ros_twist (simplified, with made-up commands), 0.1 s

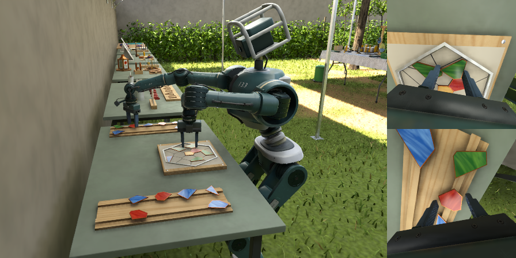R 588 -474 835, 0 -1 -100, 52 -85 1, 66. L 328 -73 836, 0 0 -100, -98 20 0, 53. Base. Camera 591 1256 1400, -20 -92 -34, -98 21 -1

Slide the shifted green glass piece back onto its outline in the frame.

right_twist: {linear: {x: -0.005, y: -0.001, z: -0.017}, angular: {x: 0.00, y: 0.00, z: 0.00}}
right_gripper: {position: 0.066}
left_twist: {linear: {x: 0.000, y: 0.000, z: 0.000}, angular: {x: 0.00, y: 0.00, z: 0.00}}
left_gripper: {position: 0.043}
cmd_vel: {linear: {x: 0.000, y: 0.000}, angular: {z: 0.00}}
